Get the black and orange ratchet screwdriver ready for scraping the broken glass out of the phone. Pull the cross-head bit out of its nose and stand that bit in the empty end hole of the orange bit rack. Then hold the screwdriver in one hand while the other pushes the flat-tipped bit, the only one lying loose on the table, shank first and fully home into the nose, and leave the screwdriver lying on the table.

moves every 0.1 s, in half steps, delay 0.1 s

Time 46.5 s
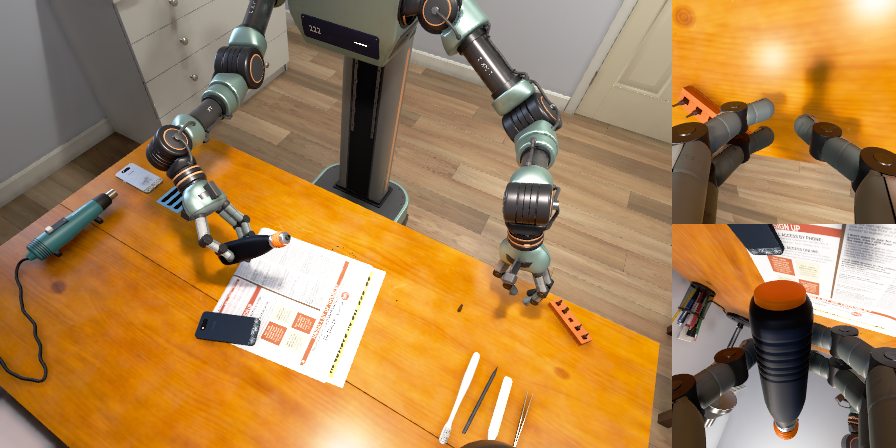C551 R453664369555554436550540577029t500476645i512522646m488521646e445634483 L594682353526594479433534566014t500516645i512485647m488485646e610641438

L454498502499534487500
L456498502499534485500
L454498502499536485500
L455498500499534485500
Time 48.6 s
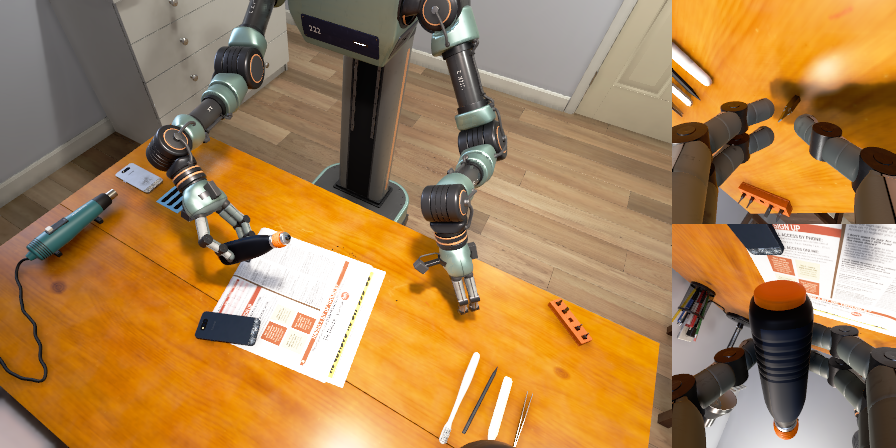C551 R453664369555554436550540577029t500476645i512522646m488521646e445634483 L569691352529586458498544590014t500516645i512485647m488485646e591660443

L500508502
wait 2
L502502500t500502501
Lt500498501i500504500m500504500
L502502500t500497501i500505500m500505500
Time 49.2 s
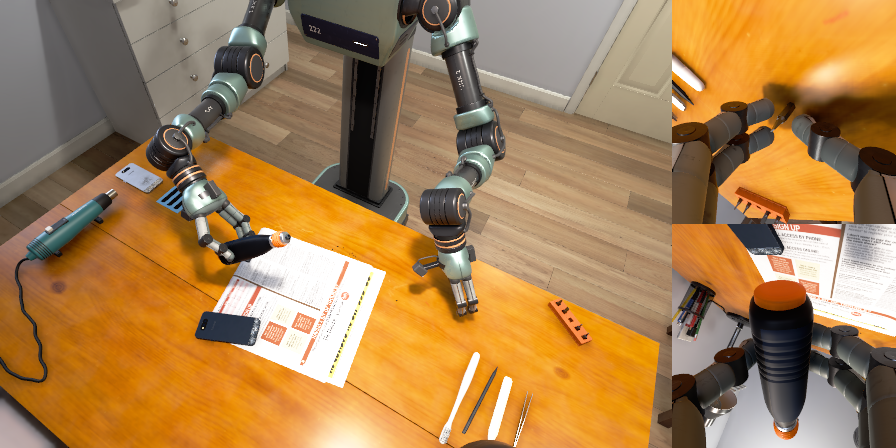C551 R453664369555553436550540577029t500476645i512522646m488521646e445634483 L569692353529586458498544590011t500514645i512485647m488486647e591661444

Lt500497501i500505500m500505500
Lt500497501i500505500m500505500
Lt500497501i500505500m500505500
Lt500496501i500505500m500505500
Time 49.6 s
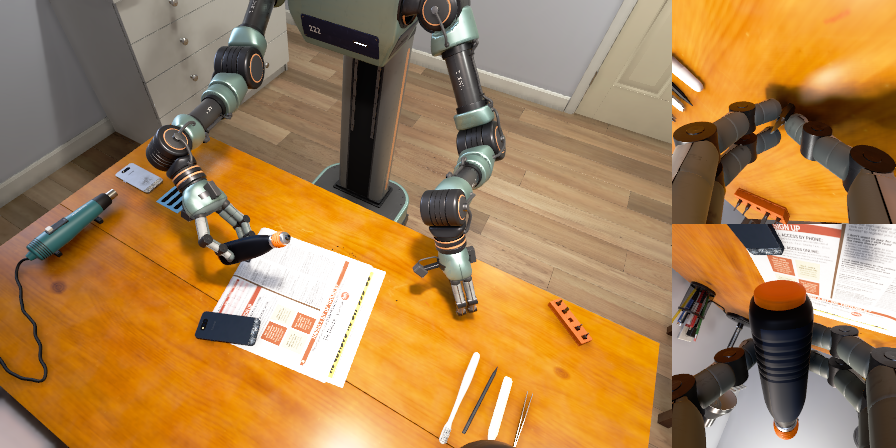C551 R453664369555553436550540577029t500476645i512522646m488521646e445634483 L569693352529586458498544590000t500508645i512490647m488492647e591661444

Lt500498499i500503498m500502499
Lt500493496i500508496m500505497
Lt500488492i500513493m500508495
Lt500489494i500511495
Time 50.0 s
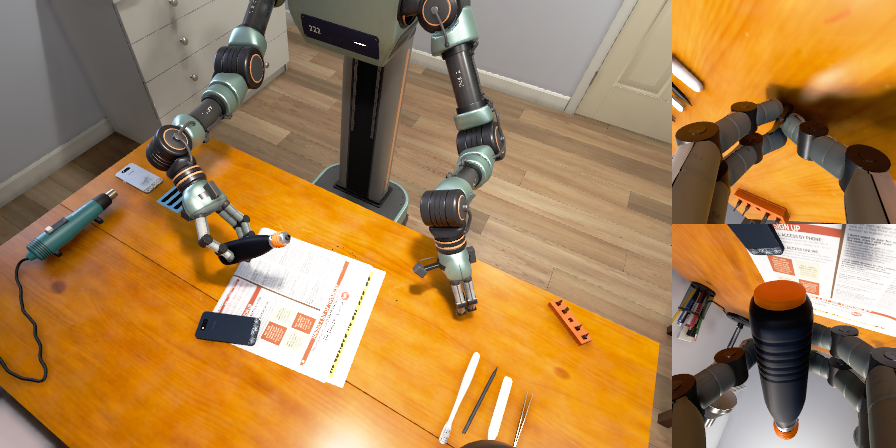C551 R453664369555554436550540577029t500476645i512522646m488521646e445634483 L569693352529586458498544590000t500506644i512491647m488497645e591661444

Lt500495498i500508497m500502499
Lt500497499i500507497
hold
Lm500501500
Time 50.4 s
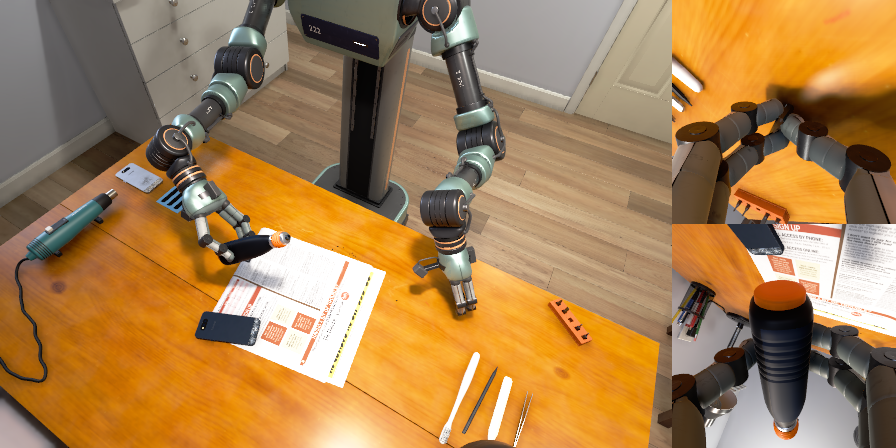C551 R453664369555553436550540577029t500476645i512522646m488521646e445634483 L569693352529586458498544590000t500507645i512491647m488497644e591661444

Lt500495498
hold
hold
L502478502
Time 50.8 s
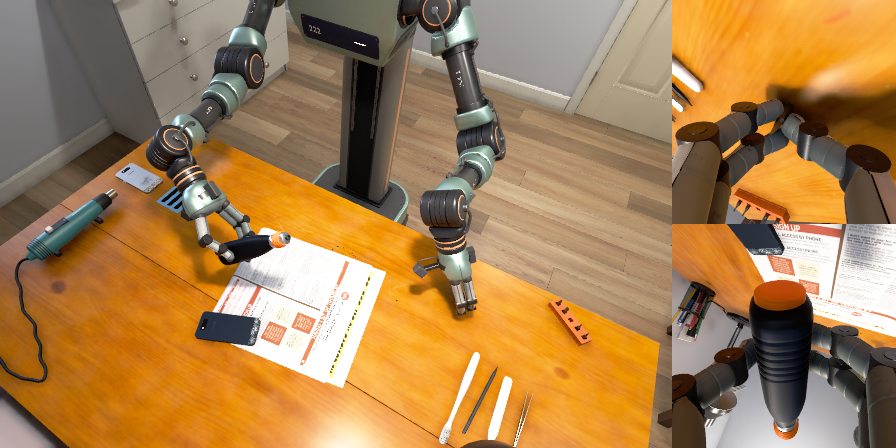C551 R453664369555554436550540577029t500476645i512522646m488521646e445634483 L569693352529586458498544590000t500507645i512491646m488497645e591661444

L497458503500502502500
L479446503500502508500
L458442505503504515500
L439436505507506524500
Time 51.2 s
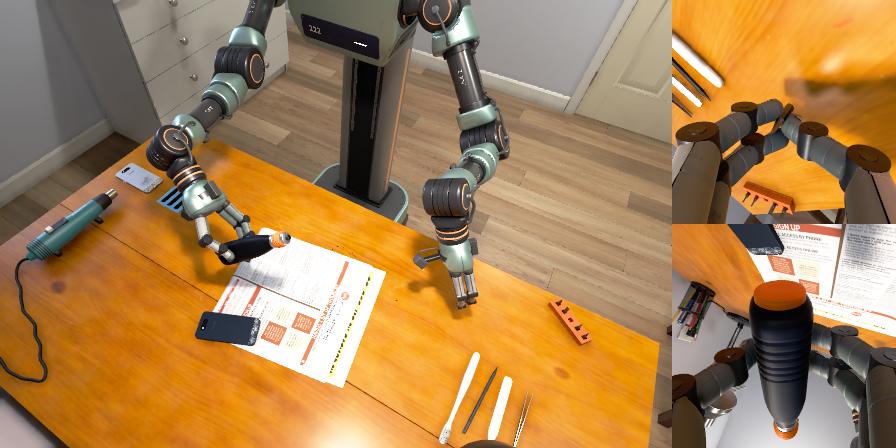C551 R453664369555554436550540577029t500476645i512522646m488521646e445634483 L564683352523588459497543590000t500507645i512491646m488497645e591658440

L425436506507506530500
L419438504507506532500
L417438506507506532500
L419438506507506532500
